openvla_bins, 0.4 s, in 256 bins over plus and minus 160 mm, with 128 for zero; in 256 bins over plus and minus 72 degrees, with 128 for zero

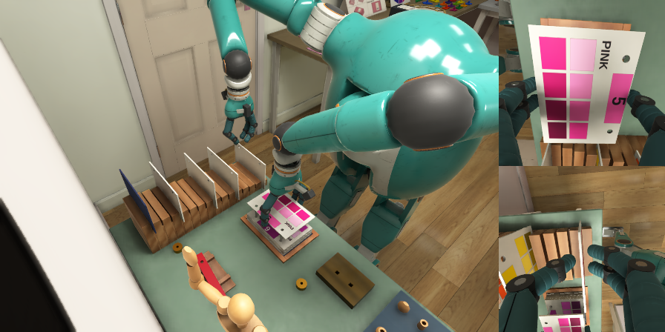R -27 -86 937, 2 73 68, 79 -42 44, 14, tips 0 -16 145, 12 15 147, -12 15 147. L 86 115 803, 0 74 67, -78 42 -47, 100, tips 0 61 146, 12 -56 146, -12 -56 146. Base. Camera 1472, -1 -73 -68

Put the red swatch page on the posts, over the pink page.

128 130 130 128 128 128 28 128 128 128 128 128 128 128 128 128 128 129 129 128 128 128 172 128 128 128 128 128 128 128 128 128 128 128 128
